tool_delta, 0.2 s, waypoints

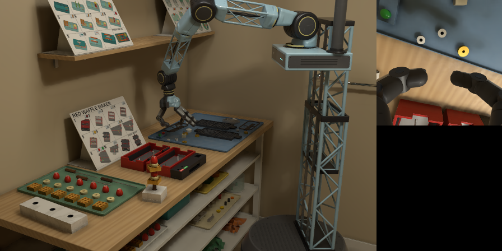R -87 721 2343, 10 100 -1, 98 -10 -17, 32, tips 0 -29 158, 30 125 157, 0 26 160, -30 124 157. Camera 825, 0 29 96, 100 0 0

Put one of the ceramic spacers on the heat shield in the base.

R519504509499499509500t500500500i500500500m500500500r500501499
